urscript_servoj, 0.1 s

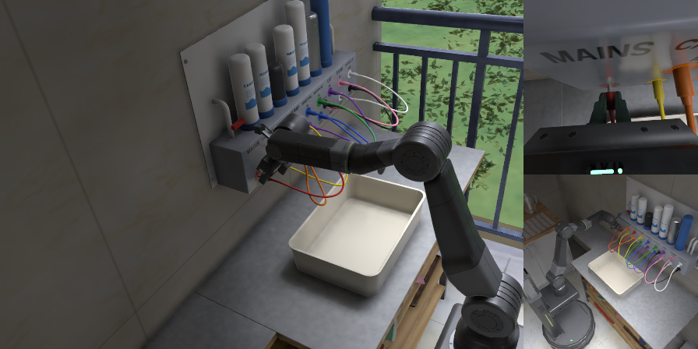R joints -2 32 60 -2 56 4, 725 -48 1122, 52 -1 -85, -2 -100 0, 12. Torso joints 403. Base. Camera -32 890 1992, 52 -63 -58, -82 -55 -13
servoj([-0.0356, 0.5637, 1.0439, -0.0362, 0.9844, 0.0620])
rq_move(226)
set_torso([0.403])
set_base([0.000, 0.000, 0.0000])

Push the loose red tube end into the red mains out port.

servoj([-0.0347, 0.5807, 1.0185, -0.0353, 0.9899, 0.0606])
rq_move(254)
set_base([0.000, 0.000, -0.0004])
